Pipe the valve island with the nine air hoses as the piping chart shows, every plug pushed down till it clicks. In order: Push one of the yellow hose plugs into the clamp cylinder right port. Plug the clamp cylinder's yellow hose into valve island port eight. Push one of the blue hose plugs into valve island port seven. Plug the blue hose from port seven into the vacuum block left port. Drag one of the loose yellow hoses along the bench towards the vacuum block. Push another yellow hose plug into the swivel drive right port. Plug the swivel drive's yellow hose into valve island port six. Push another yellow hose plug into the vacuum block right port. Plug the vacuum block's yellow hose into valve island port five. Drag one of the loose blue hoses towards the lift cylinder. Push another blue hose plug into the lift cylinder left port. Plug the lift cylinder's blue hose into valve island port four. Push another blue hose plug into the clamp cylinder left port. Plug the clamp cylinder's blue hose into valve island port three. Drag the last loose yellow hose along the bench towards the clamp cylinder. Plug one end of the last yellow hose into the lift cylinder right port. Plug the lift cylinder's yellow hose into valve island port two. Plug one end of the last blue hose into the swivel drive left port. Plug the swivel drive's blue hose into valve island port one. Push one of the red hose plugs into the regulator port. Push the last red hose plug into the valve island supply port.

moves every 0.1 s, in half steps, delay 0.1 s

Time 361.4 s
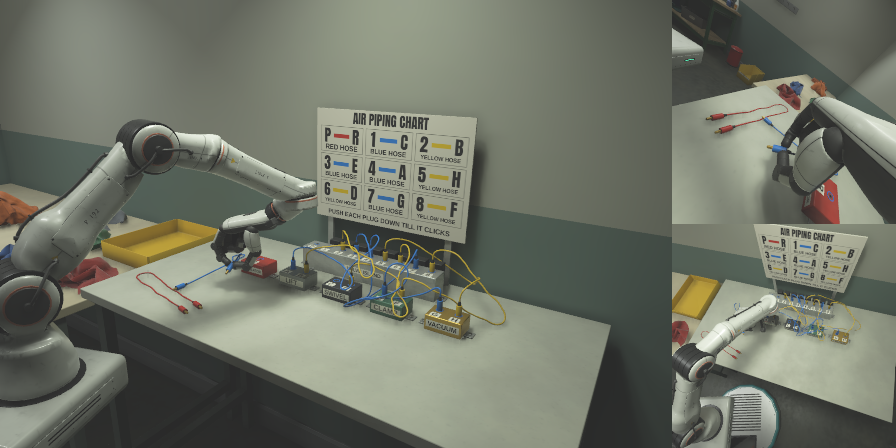C518 R433635570474596507410473534000t525552654i526579656m509564588r485561579l469560572e409540499

R565488485539536494500t502516492
R564490486535536489500
R562490488533534486500
R561490489529532481500
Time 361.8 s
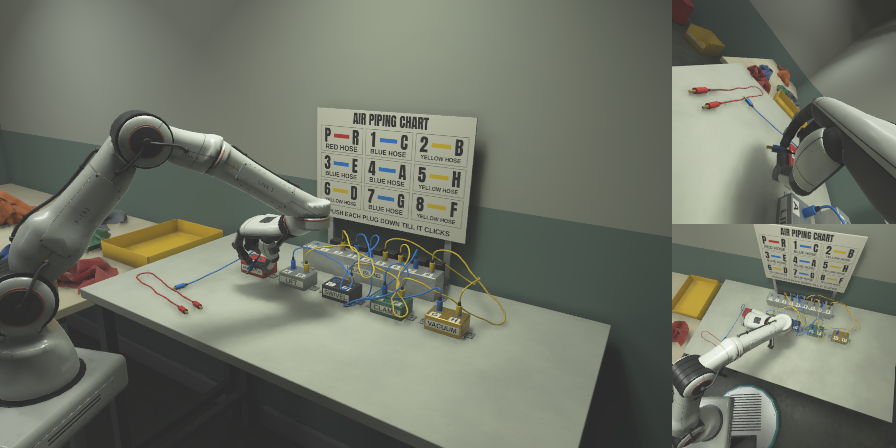C518 R451632569486589543422463550000t525552655i528579656m509564588r485561579l469560572e410533484

R562490490526532478500
R559490493524530475500
R559490493521530472500
R560490494514528470500
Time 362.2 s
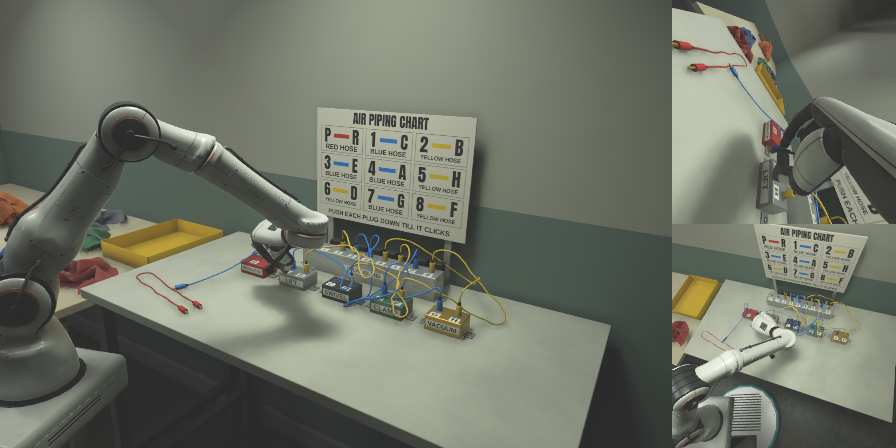C518 R464630568508580559428464559000t525552655i528579656m509564588r485561579l469560572e408530479

R559490496511526470500
R558490499510526468500
R558490499506524466500
R558490499503522466500
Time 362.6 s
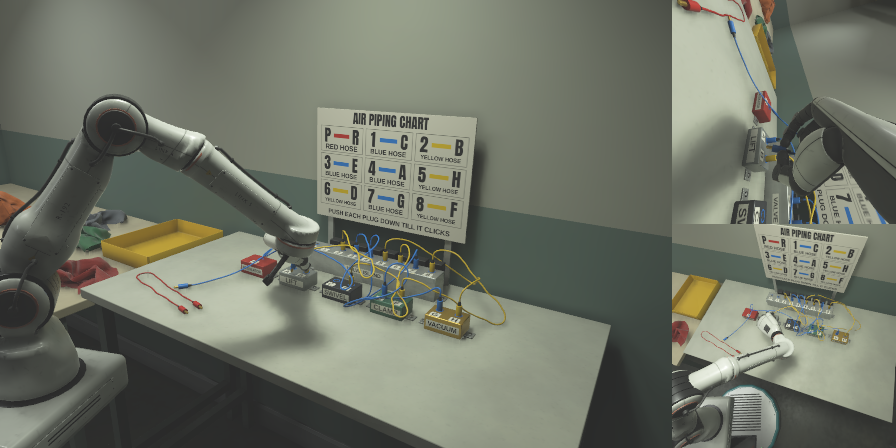C518 R481628567540568562435474571000t525552655i528579656m509564588r485561579l469560572e404526475

R560490500500522466500
R559490503497520468500
R557490503495518468500
R551492502494516471500
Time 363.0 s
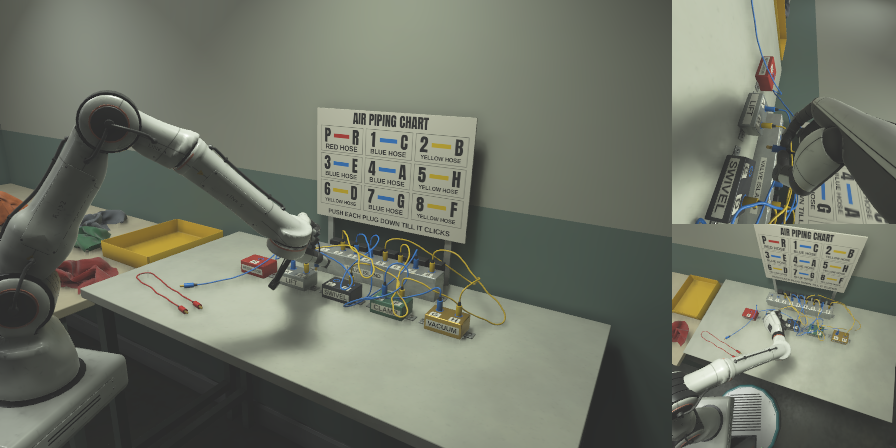C518 R495626567561557555441487580000t525552655i528579656m509564588r485561579l469560572e403526475

R538494502495512478500
R525500502497508487500
R511510504498504494500
R501514502
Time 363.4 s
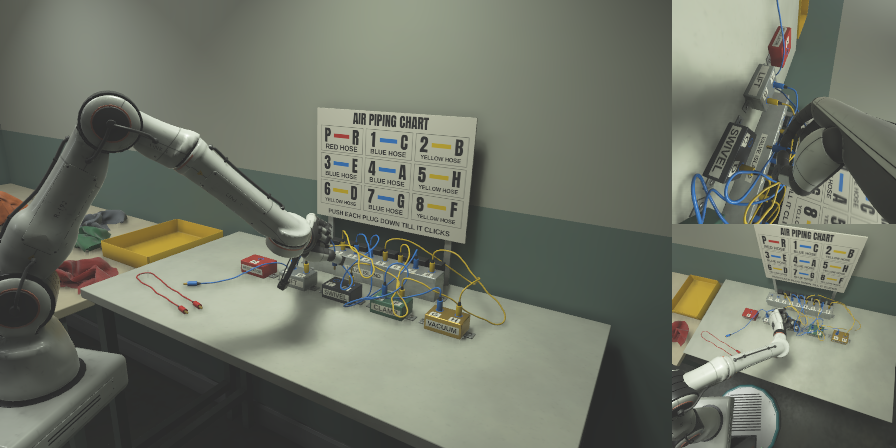C518 R505626566575548546448499585000t525552655i528579656m509564588r485561579l469560572e403526477

R498512501498500501500t502512494i500490495
Rt500508497i499493497r500501499
R496500501500500500500
R497498500
